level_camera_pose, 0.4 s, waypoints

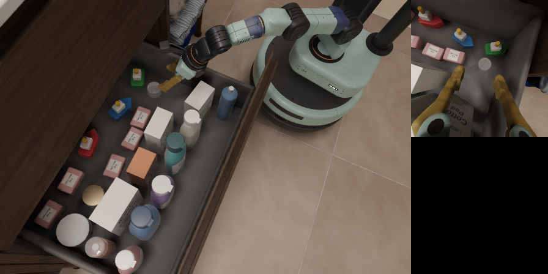R -37 785 496, -54 84 5, 27 11 96, 59. Camera 915, 8 93 37, 100 -9 0
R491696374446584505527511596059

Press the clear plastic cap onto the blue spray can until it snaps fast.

R500687385455588515537503593040
